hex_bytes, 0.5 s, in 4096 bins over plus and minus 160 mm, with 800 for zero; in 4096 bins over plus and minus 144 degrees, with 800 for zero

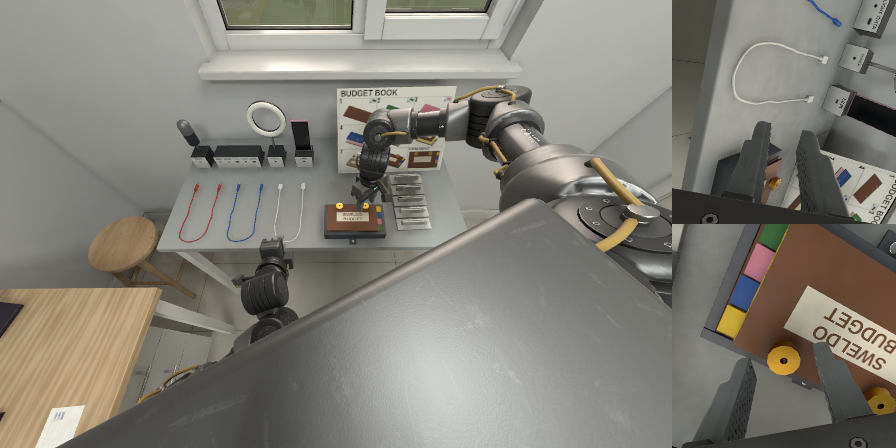R 102 657 467, 0 100 1, -75 0 -66, 45. L -157 599 289, -7 58 81, -8 -81 57, 21. Base. Camera 728, 0 86 51, 100 0 0

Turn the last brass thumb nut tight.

AA85494418887AE6F797A800800800800800800CE5800800800
